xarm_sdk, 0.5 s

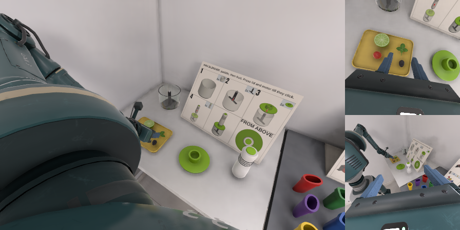R 356 -289 429, 18 94 -29, 98 -16 6, 110. L 314 444 82, 65 16 -74, 23 -97 0, 50. Base. Head 48 43. Camera 85 61 582, 49 54 -68, 74 -67 0
right.set_servo_cartesian([356.4, -288.9, 428.8, 168.6, -72.5, 91.4])
right.set_gripper_position(850)
left.set_servo_cartesian([313.7, 443.9, 82.1, -179.8, -42.0, 13.4])
left.set_gripper_position(385)
base.move(0.0, 0.0, 0.0)
head.move(47.7, 42.7)

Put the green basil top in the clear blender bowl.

right.set_servo_cartesian([356.5, -288.9, 428.7, 168.6, -72.5, 91.3])
left.set_servo_cartesian([332.6, 450.8, 61.6, -179.8, -41.8, 13.5])
left.set_gripper_position(200)
base.move(-0.1, -0.1, 0.0)
